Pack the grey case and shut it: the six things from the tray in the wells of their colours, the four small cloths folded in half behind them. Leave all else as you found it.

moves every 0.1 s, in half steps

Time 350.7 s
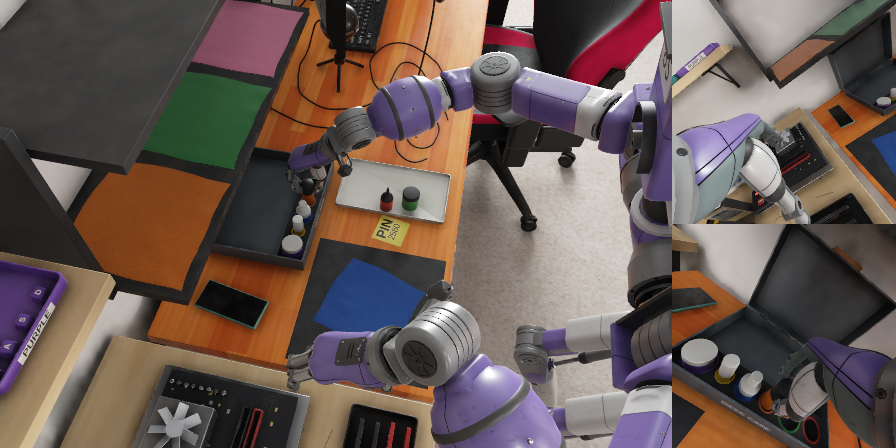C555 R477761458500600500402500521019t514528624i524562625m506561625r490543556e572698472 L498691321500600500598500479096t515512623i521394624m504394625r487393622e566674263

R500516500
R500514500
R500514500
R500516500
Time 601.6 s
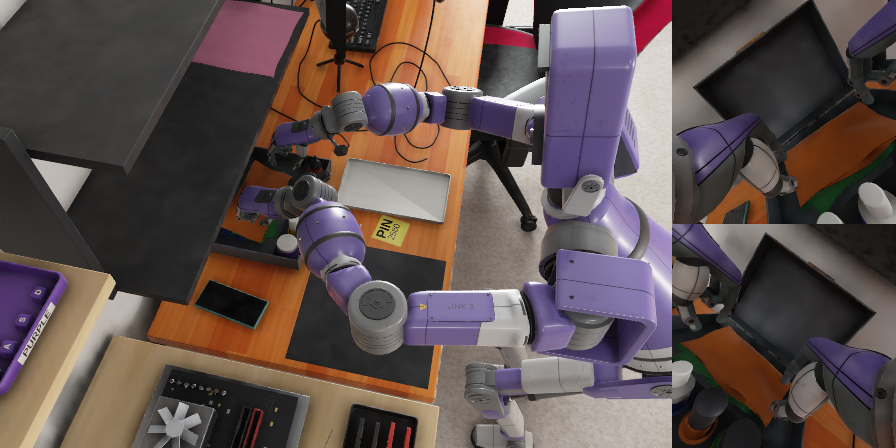C555 R462761477472596501404472506015t515526624i515568625m506544574r490540566e566742503 L449761437474596510591528468015t515474625i515432626m506456574r490459566e512715354

R515458494501500507500 L521460495502500508500t500502500i500499500
R525452491500502512500 L536450488503500511500t500507500i500494500
R541448488500502516500 L554444480504500514500t500513500i500488500
R550444484501502519500 L561438476507500517500t500512500i500488500
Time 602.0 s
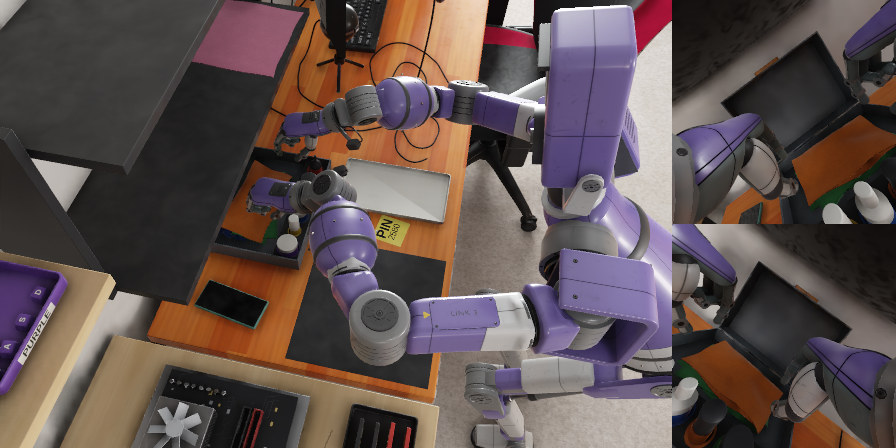C555 R468751475464593502407464507015t515526624i515568625m506544574r490540566e570741506 L457750435466593512588536469023t515480625i515426626m506456574r490459566e512711347

R549442481502502517500t500503500i500498500e527504517 L559438475507500517500i500492499e506476455
R540432481501504514500t500505500i500496500 L545436472505500516500e507470458
R531422481500506512500 L533432468505500516500e509472459
R528414479500506512500t500504500i500496500 L527428467507500517500e510474460
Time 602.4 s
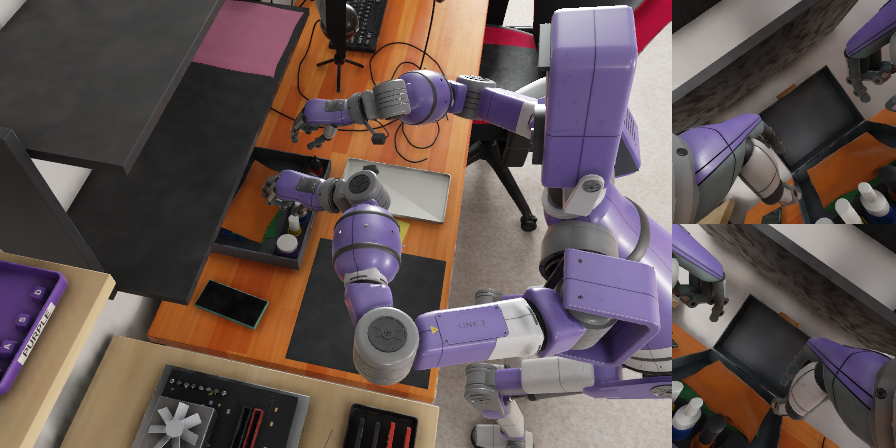C555 R477735471453588504412453510009t515530624i516565625m506544574r490540566e573740509 L467735428454587517582549471035t515488625i515419625m506456574r490459566e514706337

R526414478502506513500t500503500i500496500 L525430466505500516500e511478463
R528414479502506513500t500502499i500497499m500500499 L525430466505500516500e513476464
R526412478501506510500t500507498i501493498m500500497r500500497 L524434468505500516500e514474466
R516410484501508507500t499500500i500499500m499500500r500500501 L515460481e509484480
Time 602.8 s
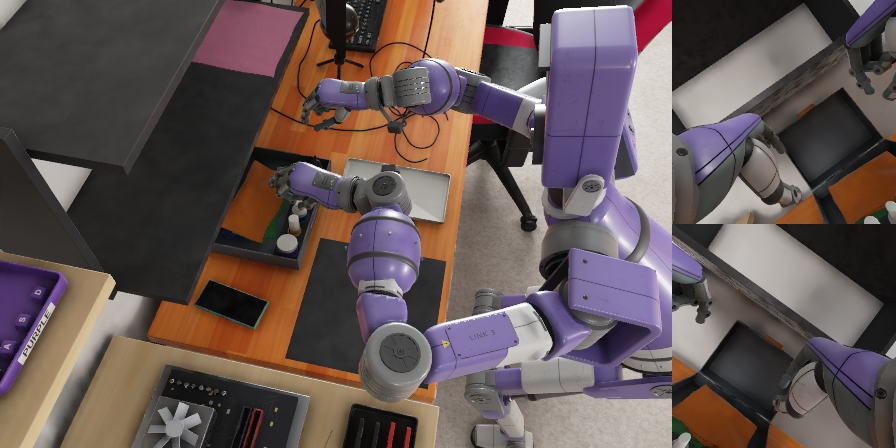C555 R482716466445583508418445513003t516534624i516560624m506544573r490540565e567734508 L472720421443580520575561473035t515488625i515418625m506456574r490459566e516700329

R505406491501512503500t500503500i500497500m500500499r500500499 L505488496501500503500
R498406495501514503500t500504499i500496499m500500497r500500497e452428483
R497404494501514503500t500499501i500501501m500500501r500500501e465408492
R498404495501514503500m500500502r500500502e480390496
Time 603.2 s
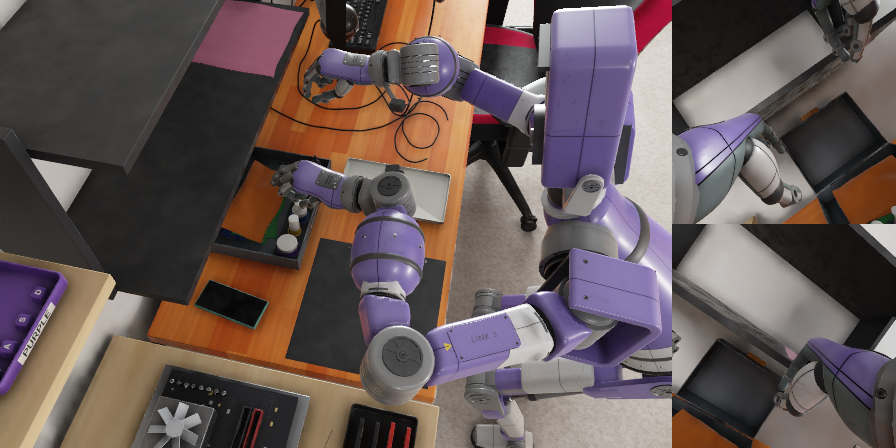C555 R482695465444582514421443520000t515537623i516556624m506544571r490540563e558718505 L473718421442579521574562473035t515488625i515418625m506456574r490459566e516700328

R495410497501512503500m500500502e491392495 L501498498
R465438510501510503500m500500501e495422493
R432472520
R415490526500504500500
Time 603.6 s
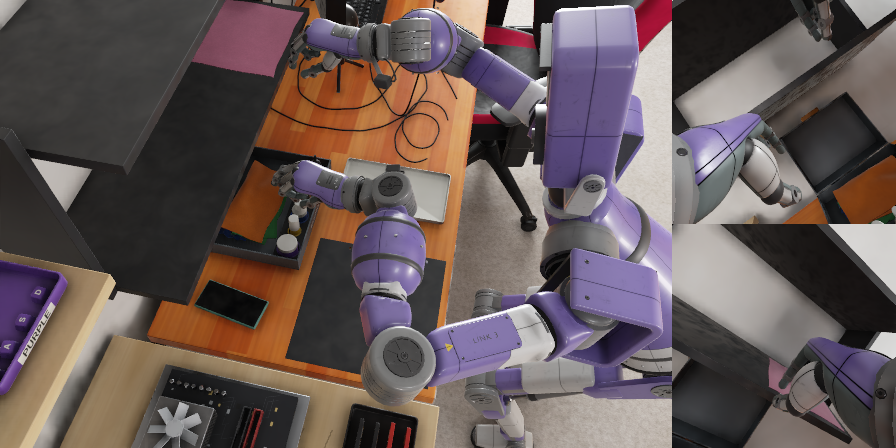C555 R475682467444581518423442526003t515533625i516560626m506543574r490540566e555701503 L473718421442579521574562473035t515488625i515418625m506456574r490459566e517700328

R415492526500504500500
R415492526501504503500 L500500500
R418496526501504503500
R428502522
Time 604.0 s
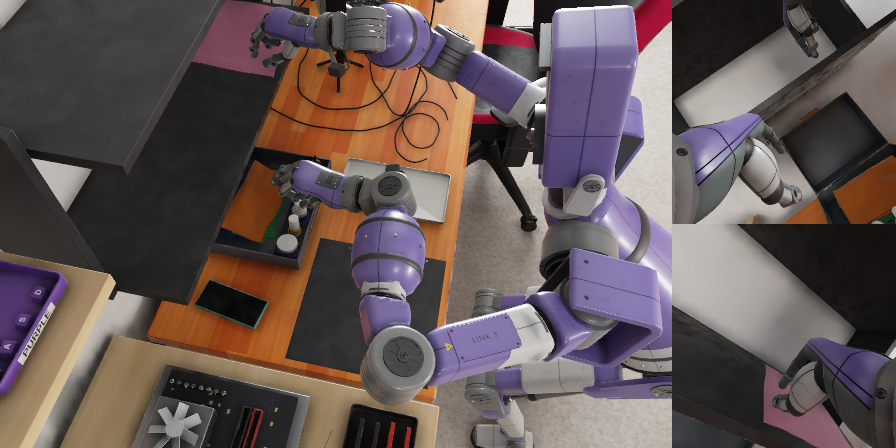C555 R457680472445581520424442529003t515533625i516560626m506543574r490540566e550698496 L473718421442579521574562473035t515488625i515418625m506456574r490459566e517700328

R440508518
R448512515
R450514516
R451514514e488492480
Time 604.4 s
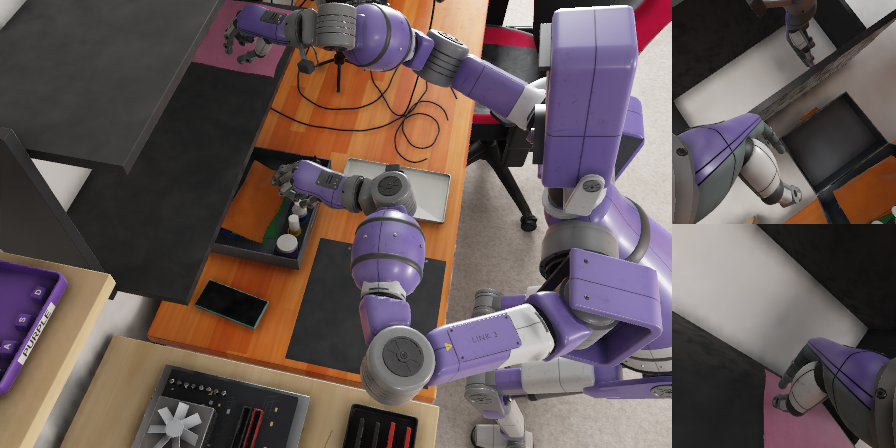C555 R445682476445581520424442529003t515533625i516560626m506543574r490540566e546698491 L473718421442579521574562473035t515488625i515418625m506456574r490459566e517700328

R454512514e492486482
R472510510e496494491
R489512503e496508495
R497510501e499506502
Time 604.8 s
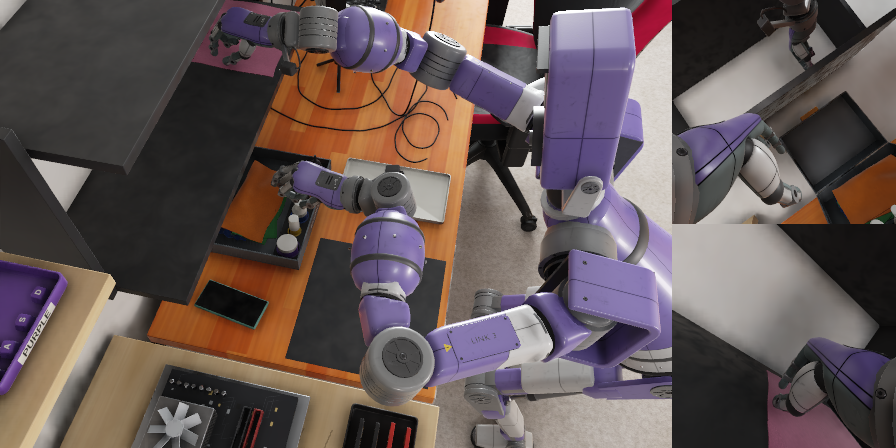C555 R439684478445581520424442529003t515534625i516560626m506543574r490540566e545696488 L473718421442579521574561473035t515488625i515418625m506456574r490459566e517700328

R498510499e499504502
hold
R497506501
Rt500496501
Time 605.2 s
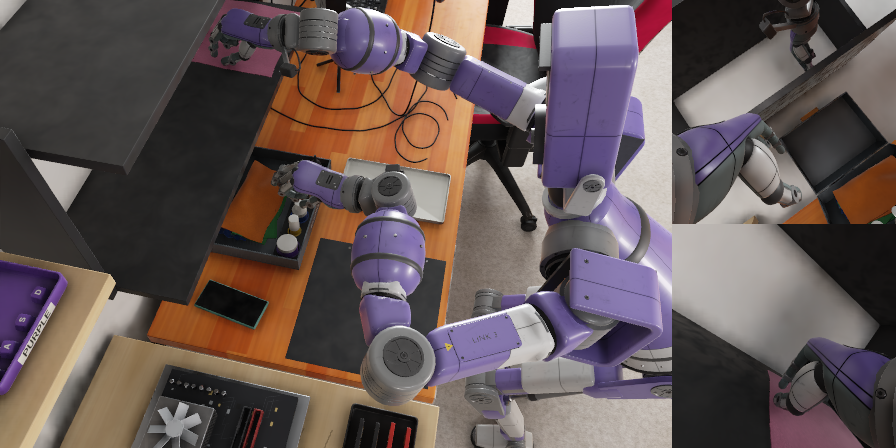C555 R439685478444581520424441529000t515536624i516560626m506543574r490540566e545697488 L473718421442579521574562473035t515488625i515418625m506456574r490459566e517700328

hold
Rt500495501
R497504496t499494501
R496504491t499493501
R496504486t500493501
R496506486
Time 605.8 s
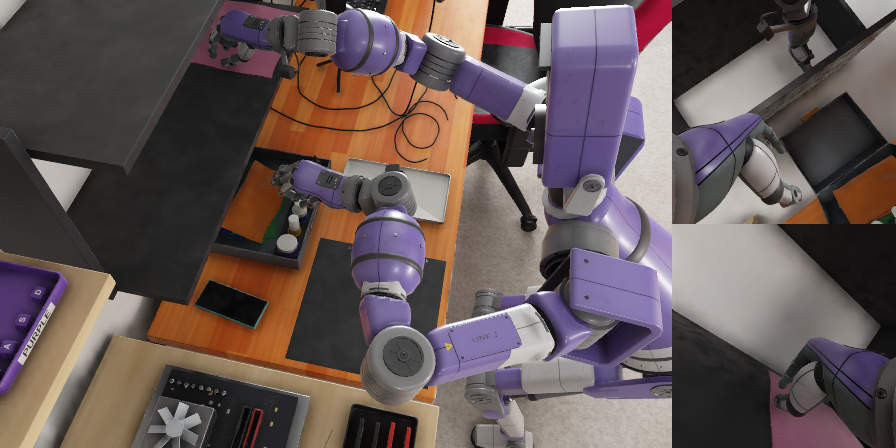C555 R438685477445581520424441529001t514535624i516560626m506543574r490540566e544697487 L473718421442579521574562473035t515488625i515418625m506456574r490459566e517700328

R498506487t501493502
R496506486t502492502
R494506478e498490492
R491506470t502492502e496486486
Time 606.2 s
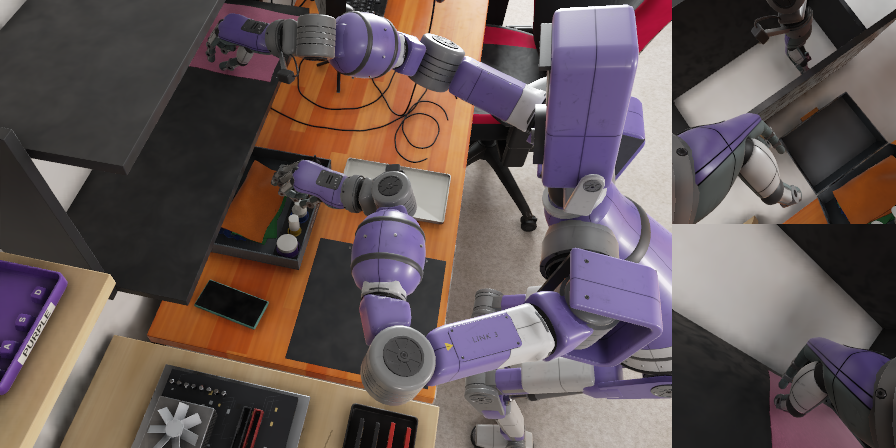C555 R437685474444581520425441529002t514535624i516560626m506543574r490540566e544695486 L473718421442579521574562473035t515488625i515418625m506456574r490459566e517700328

R492506468500498500500t502491502e495490488
R490506467500496500500e491498484
R492508468t502492502e491500484
R491508466499498497500e491496479
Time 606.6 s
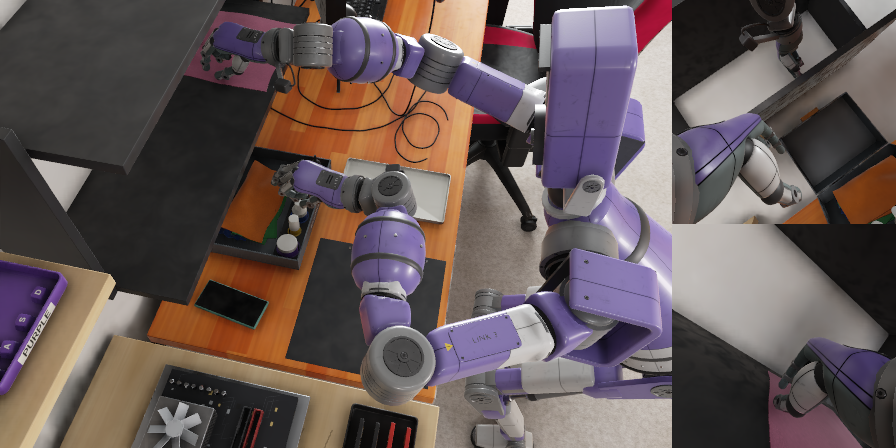C555 R436685468444580519424441527003t514534624i516560626m506543574r490540566e542694482 L473718421442579521574562473035t515488625i515418625m506456574r490459566e516700328

R492508468499498497500
R490508467
R490508467500498500500t502491502
R491508466500496500500
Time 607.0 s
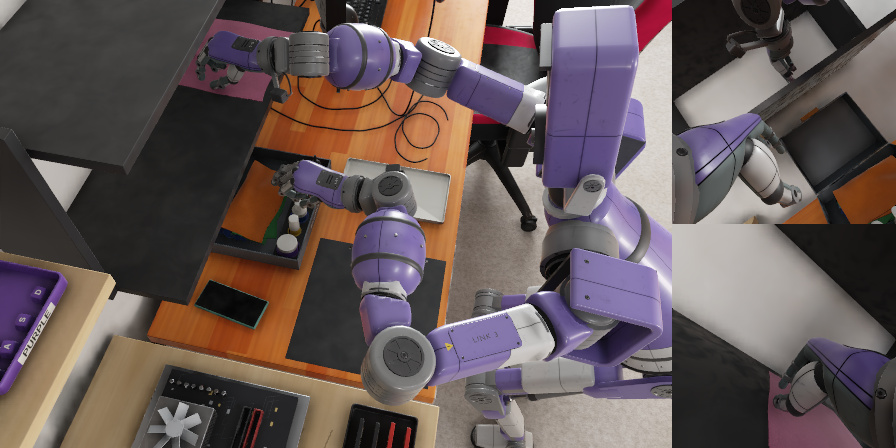C555 R435685460444581519424441526003t515534624i516560626m506543574r490540566e540693478 L473718421442579521574562473035t515488625i515418625m506456574r490459566e517700328

R490508467
R490508467498498499500e497486485 Le500498500
R490508467498496499500t503491502e500478487
R492510468e500482487
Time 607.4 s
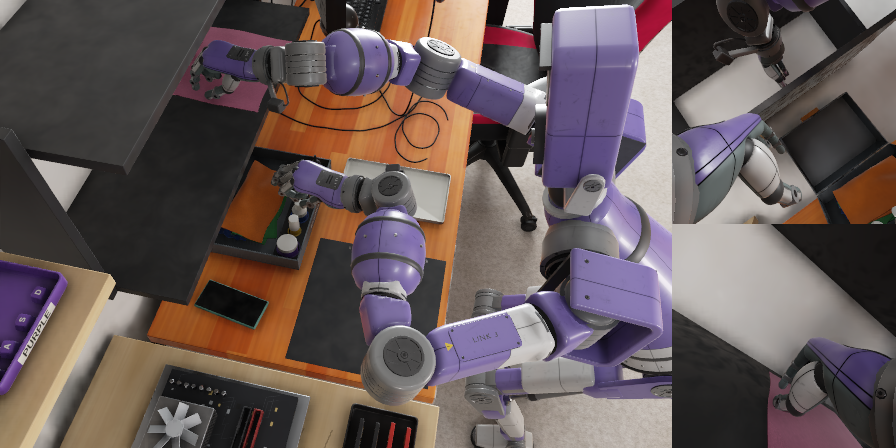C555 R433685454443581517423441525003t515534625i516560626m506543574r490540566e540690474 L473718421442579521574562473035t515488625i515418625m506456574r490459566e517700328

R490510467501498498500e495488477
R491508466501498498500e496492477
R491508466t502490501e500488479
R491508466498496499500
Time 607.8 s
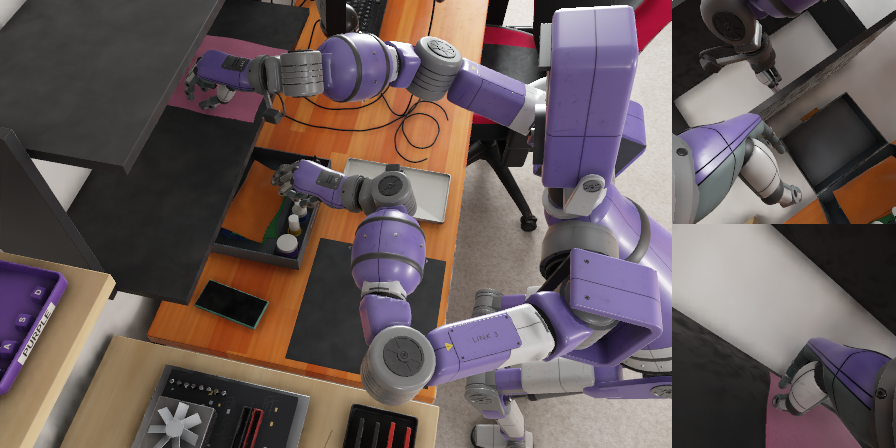C555 R432685447443581517423441524003t516534625i516560626m506543574r490540566e539686470 L473718421442579521574562473035t515488625i515418625m506456574r490459566e517700328

R490510467
R490510467500498500500
R490508467500498500500
R491508466
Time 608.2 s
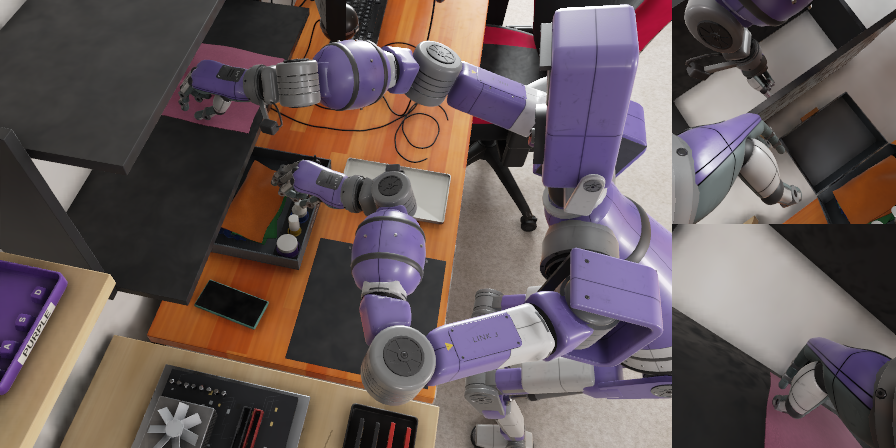C555 R430685441443581516423441522004t516533624i516560626m506543574r490540566e538685465 L473718421442579521574562473035t515488625i515418625m506456574r490459566e517700328

R491508466501498498500t501491502
R492508468501496498500
R494510478
hold
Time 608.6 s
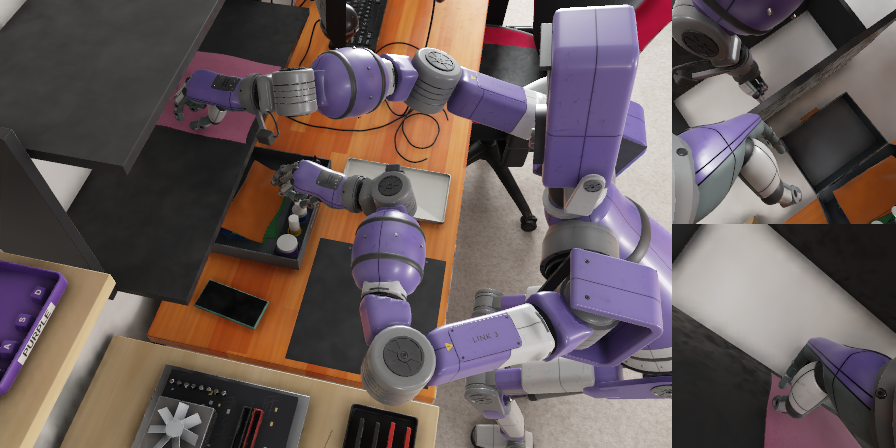C555 R429685435443581515422441520004t515533624i516560626m506543574r490540566e537685460 L473718421442579521574562473035t515488625i515418625m506456574r490459566e517700328

hold
hold
R499502497t501492503
R501494498
R503488499
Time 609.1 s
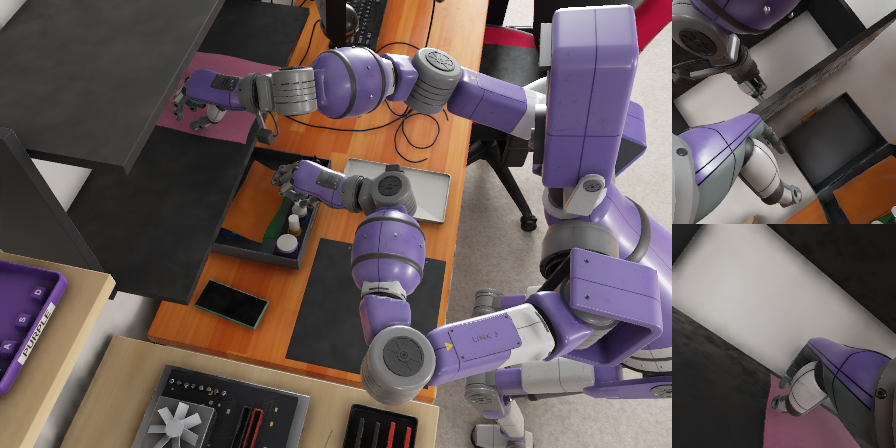C555 R429684435443581515422441520006t516530626i516560626m506543574r490540566e537684459 L473718421442579521574562473035t515488625i515418625m506456574r490459566e517700328

R508486502t500493501i499502500
R529484509501498503500t500490500i499508500
R552486517499496506500t499492498i499513500
R564490521501496507500t499490498i499517500
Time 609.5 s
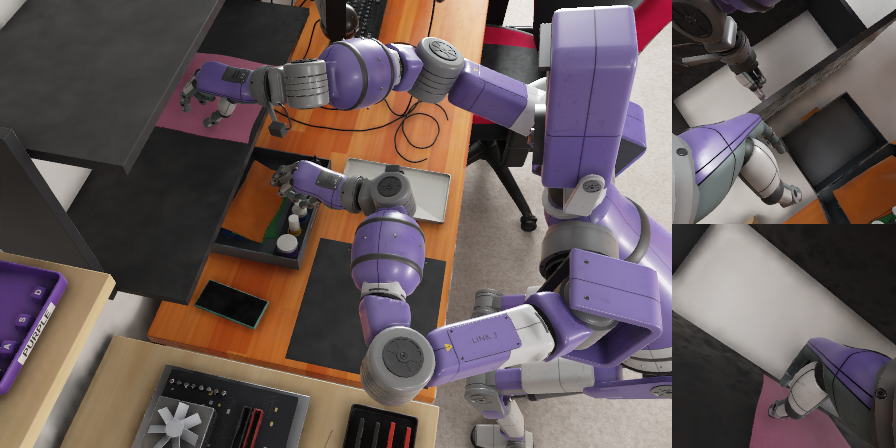C555 R433681436442580514422440519017t516522627i515564626m506543574r490540566e540683468 L473718420442579521574562473035t515488625i515418625m506456574r490459566e517700328

R565490519502496505500t500491498i500515500
R565488519502496505500t500494499
R558490518501496503500
R539494512
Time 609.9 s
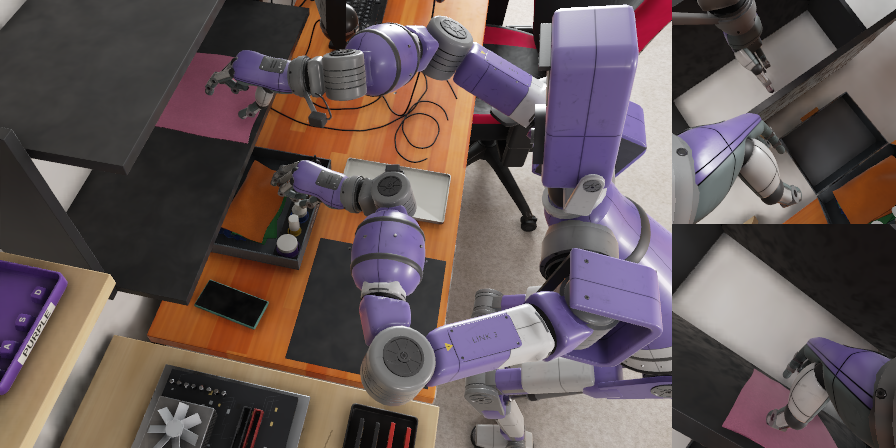C555 R448678440437577513425436516035t515512624i515581626m506543574r490540566e545684483 L473718421442579521574562473035t515488625i515418625m506456574r490459566e517700328

R514498503500498500500
R500500500
hold
hold
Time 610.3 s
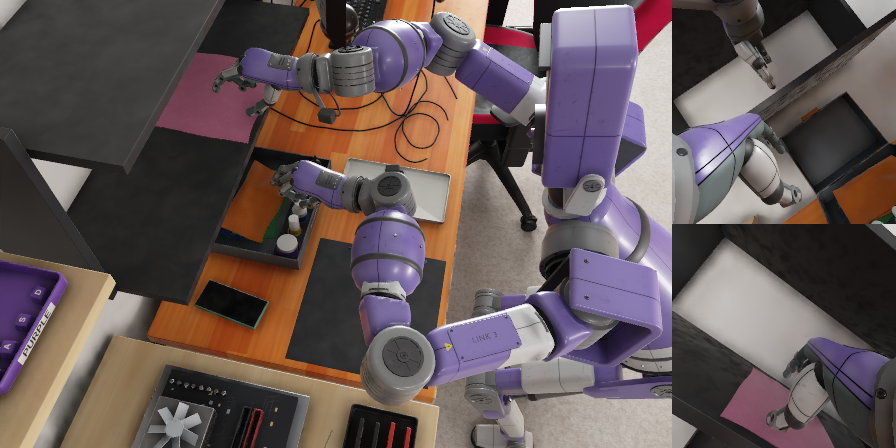C555 R450678441437577512425436515035t515512624i515581626m506543574r490540566e546684485 L473718421442579521574562473035t515488625i515418625m506456574r490459566e517700328

hold
Re493512496
Re482534490
Re477550488
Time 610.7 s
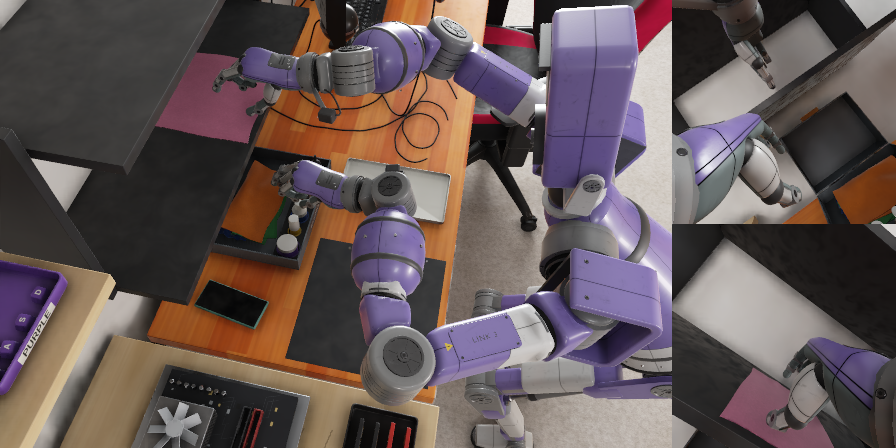C555 R450678441437577512425436516035t515512624i515581626m506543574r490540566e545687484 L473718421442579521574562473035t515488625i515418625m506456574r490459566e517700328

R500500500e479550484 Le500500500
Re479546480
Re479552475
Re480552471
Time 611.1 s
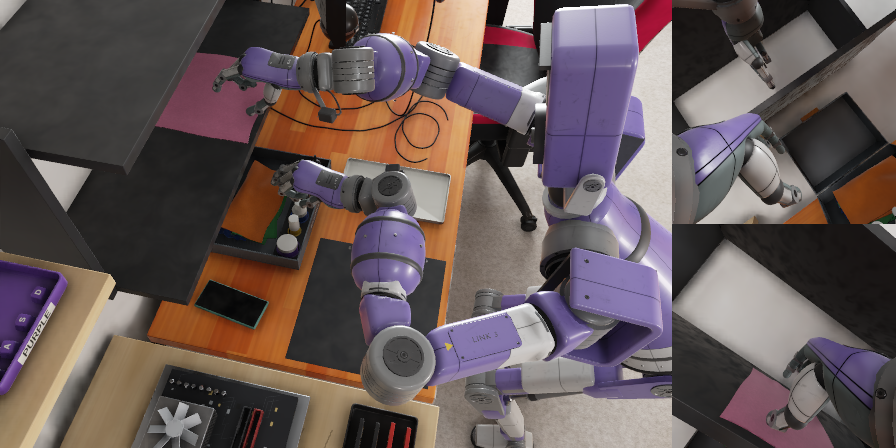C555 R450677441437577512425436515035t515512624i515581626m506543574r490540566e540698480 L473718421442579521574562473035t515488625i515418625m506456574r490459566e517700328

Re482546470
hold
R500500500
hold
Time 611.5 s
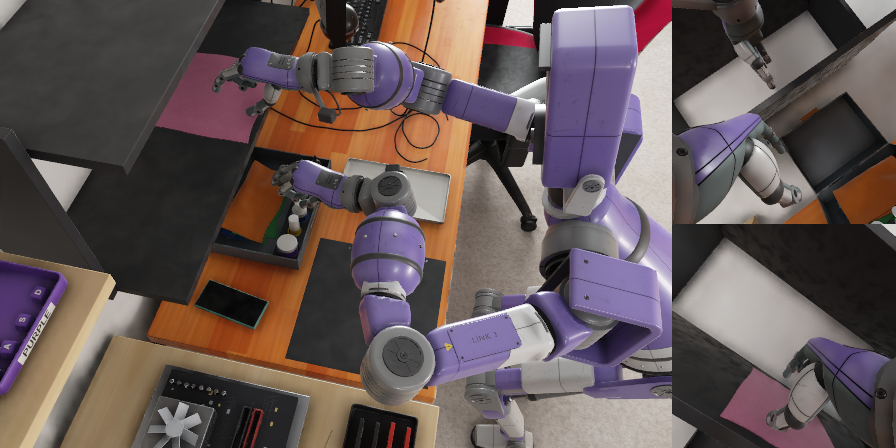C555 R450678441437577512425436516035t515512624i515581626m506543574r490540566e538704476 L473718421442579521574562473035t515488625i515418625m506456574r490459566e517700328

hold
R504500505 L500498500
R533502523500496504500e520506547 L503482504503500504500
R565508544501492510500e545506593 L506466506504500509500
R578510557501492510500e556516601 L508460507503500511500
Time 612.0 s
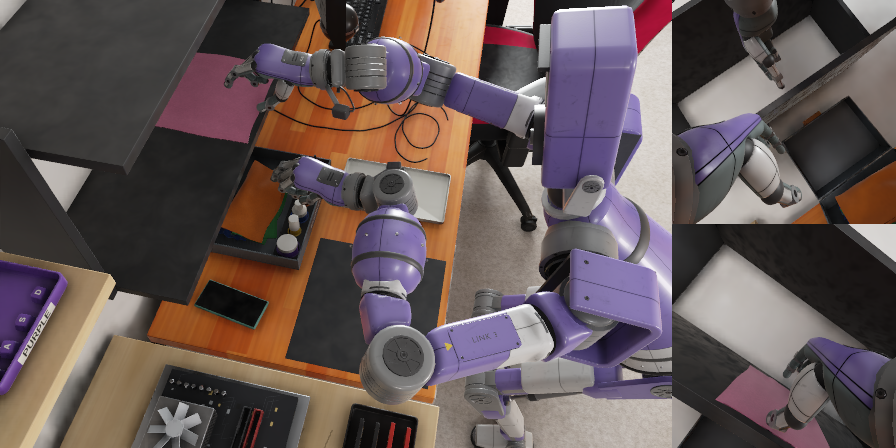C555 R457678445434574511427433513035t515512624i515581626m506543574r490540566e543705486 L473715421440577522572564474035t515488625i515418625m506456574r490459566e517699328

R581510556501490510500e558526589 L508458507503500511500
R580510553500490509500e562532579 L506460506503500511500
R574510552501490507500e567528573 L505458507503500511500
R553516545502494505500 L498454508502500508500
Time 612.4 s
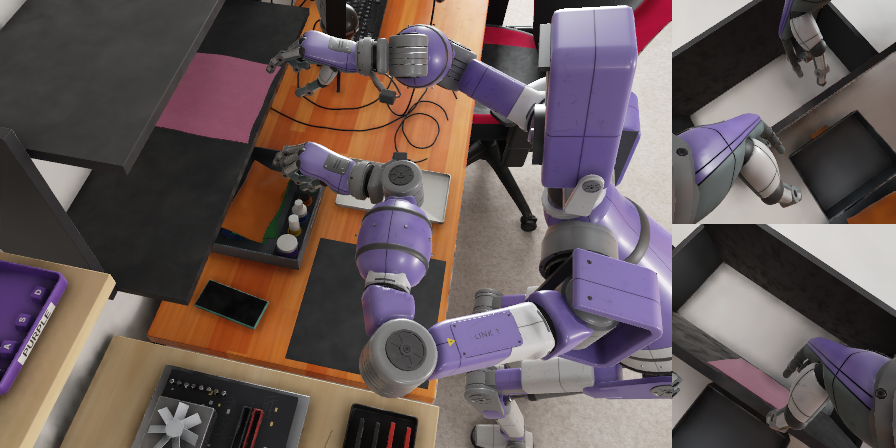C555 R474680457428569507432427508035t515512624i515581626m506543574r490540566e556711504 L474705423434571524567570476035t515488625i515418625m506456574r490459566e517696329

R526520535501496503500 L491450509502500505500
R510524528500496500500 L485452506
R508524527500496500500 L485448506503500504500e504472509
R510524528499498502500 L487448507502500505500
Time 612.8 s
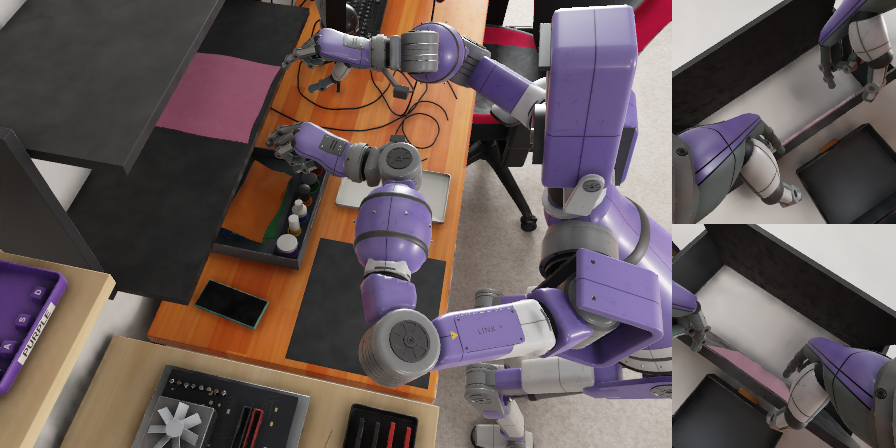C555 R478685464426567505433426505035t515512624i515581626m506543574r490540566e564715511 L472694424432569525565573477035t515488625i515418625m506456574r490459566e517691331

R511522526499498502500 L489452508502500505500
R507512517 L493470505
R502504505
hold
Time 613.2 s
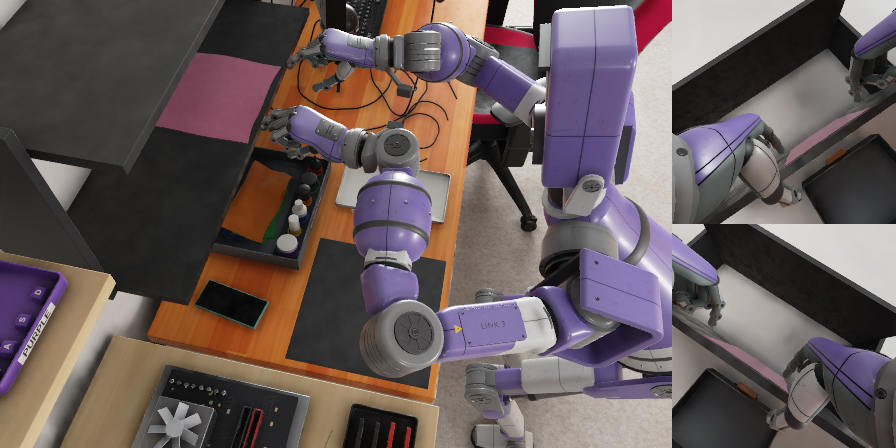C555 R479688467426567504433426505035t515512624i515581626m506543574r490540566e569718514 L470687426430567525563574477035t515488625i515418625m506456574r490459566e517688333

hold
R480506507 L477506505
R460510515 L454512514
R449514518 L445516518e493508517
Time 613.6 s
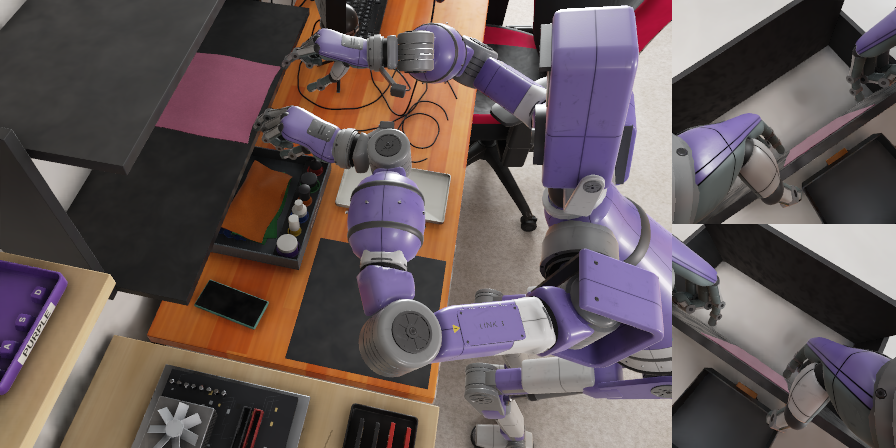C555 R475689469426567504433426505035t515512624i515581626m506543574r490540566e568718513 L465689427430567525563574478035t515488625i515418625m506456574r490459566e516690334

R452512517 L451514514
R469510511 L468510508
R484510505 L482512504
R492512502 L489512503
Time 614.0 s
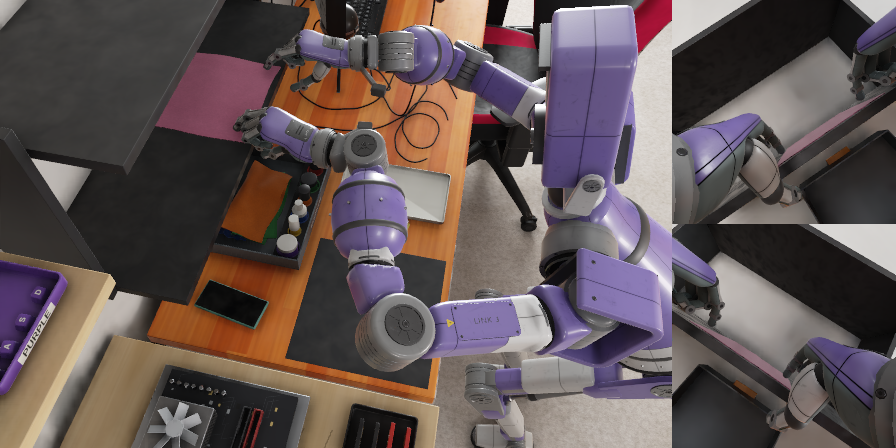C555 R468691471426567504433426505035t515512624i515581626m506543574r490540566e566719511 L457691429430567525563574478035t515488625i515418625m506456574r490459566e515691337

R492512502 L492510502
R495510502 L496508500
R498508499 L498508499
R501506498 L500508500
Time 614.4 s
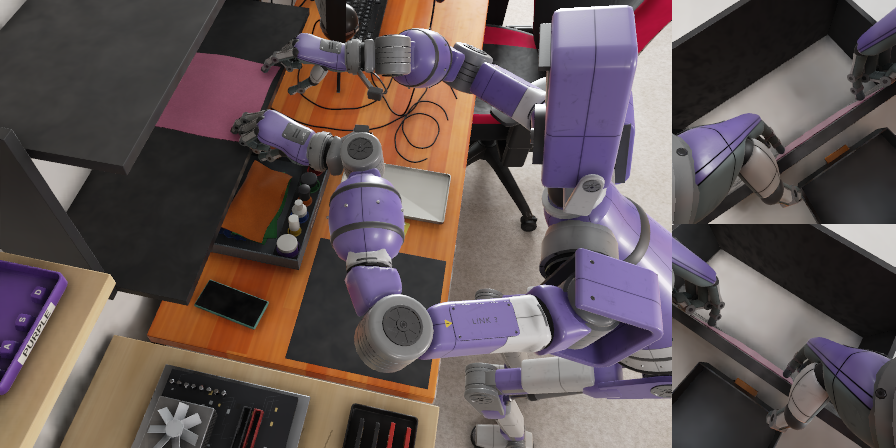C555 R467694472426567504433426505036t515512624i515582626m506543574r490540566e566721511 L456693429430567525563575478035t515488625i515418625m506456574r490459566e515693337

R500508500 L500508500
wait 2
Ri500497499 Li500503501
hold
Rt500502500i500497500 Lt500498500i500505501
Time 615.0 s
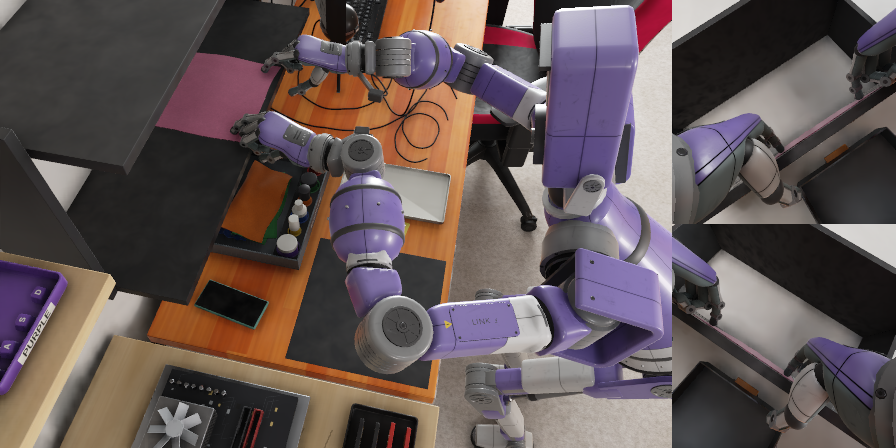C555 R467694472425567504434425505037t515512624i515584625m506543574r490540566e567721511 L457694429430566526563575478037t515488625i515416626m506456574r490459566e515693337

R500500500t500503500 L500502500t500496500i501504500r500500499
R503500499t500507500i501492501m500500498r500500498 L503500499t500493499i501507499m500500497r500500497
R503498499t500502500i500494500m500500501r500500499 L504500500t500501500i500499500m500500501r500501500
R503498499t500503500i500499500m500500501r500500501 L504498500t500497500i500505500m500500499r500501500
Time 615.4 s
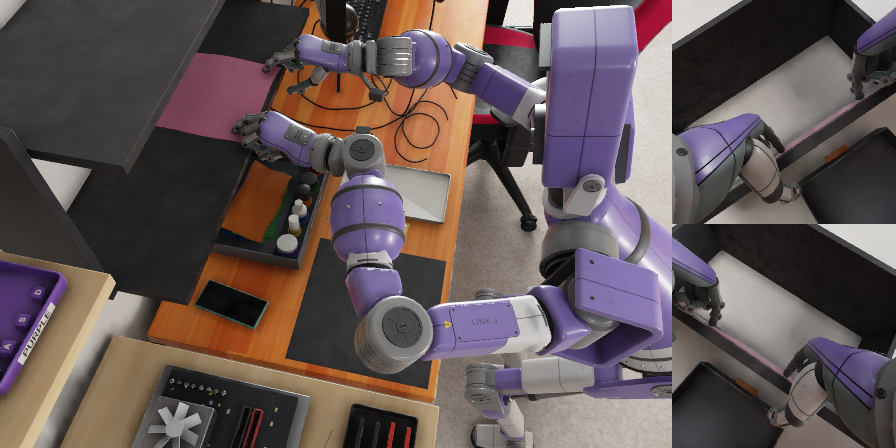C555 R467694471426567504433425505031t515517624i515582625m506543574r490540565e567721511 L457694429430567525563575478033t515484624i515416626m506456573r490460565e515693337

R503498499t500502500i500496500m500500501r500500501 L504498500t499500500i500503500m500500502r500500502
R503498499t499500500i501498500 L504496500t500496500i500507500
R503496499t500502500i501495500 L504498500i500505500
R503496499t500504500i500493500 L504498500t500496500i500505500
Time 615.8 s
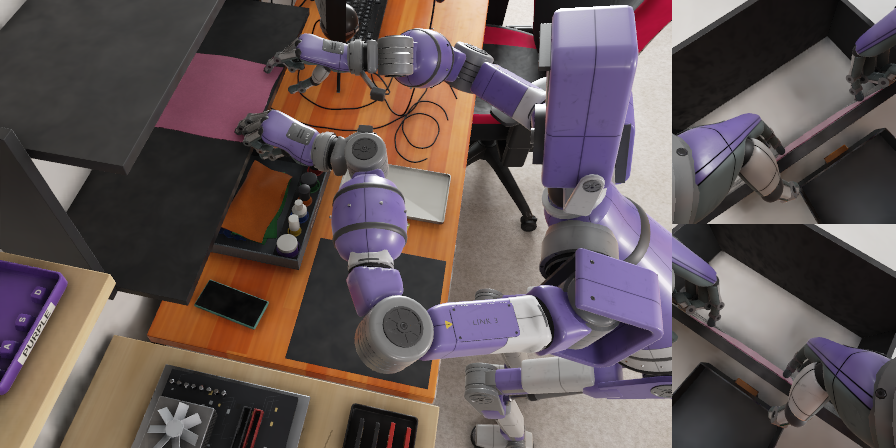C555 R468693471426567504433426505029t515518624i515580625m506543574r490540566e567721511 L458693429430567525563575478028t515481624i515420626m506456574r490460566e515693336

R503496499t500504500i500495500 L504498500i500505500
R503496499t500504500i500495500 L504496500t500496500i500505500
R504498500t500503500i500495500 L504496500i500505500
R504498500t500503500i500495500 L505496498t500496500i500506500
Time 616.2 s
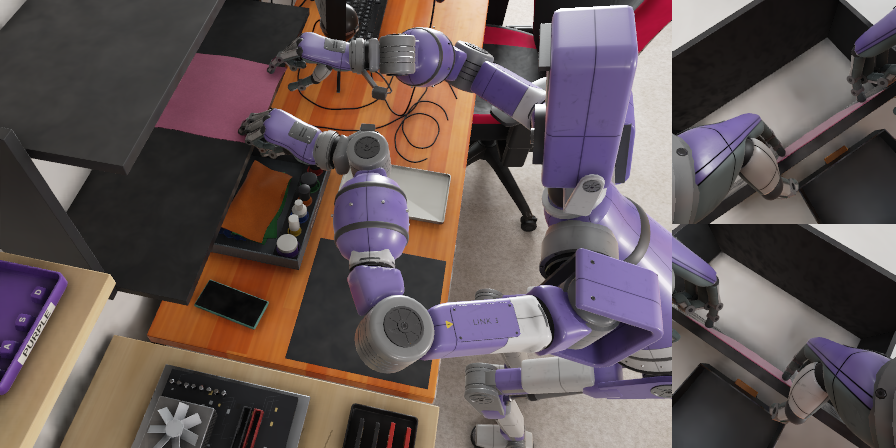C555 R469692471426567504433426505022t515523624i515576626m506543574r490540566e567720512 L459692429430567525563575478022t515477625i515424626m506456574r490460566e515692336

R503498499t500504500i500494500 Li501506500
R501496498t500504500i500494500 L504498500t500496500i501507500
R504496497t500504500i500494500 L504498500i500507500
Rt500504500i500493500 L504498500t500496500i500507500
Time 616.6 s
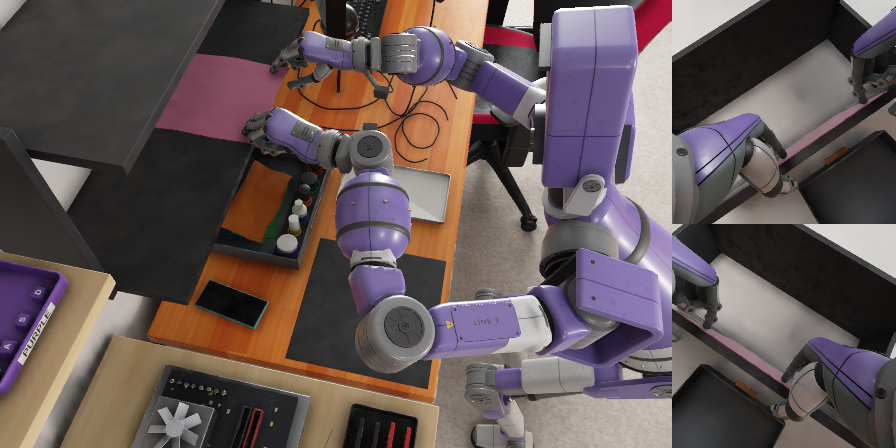C555 R470691471426567504433426505016t515527624i515572626m506543574r490540566e567720512 L460691429430567525563575478016t515473625i515428626m506456574r490460566e515692336

R503498499i500493500 L504498500t500497500i500508499
R503498499t500504500i501492499 L504498500t500497499m500500499r500500499
R503498499t500501500i501495499 L504498500t500492498i501512497m500500497r500500497
R503498499t500505499i501491498m500500499r500500499 L504498500t500496500i501508499m499500500r500501500
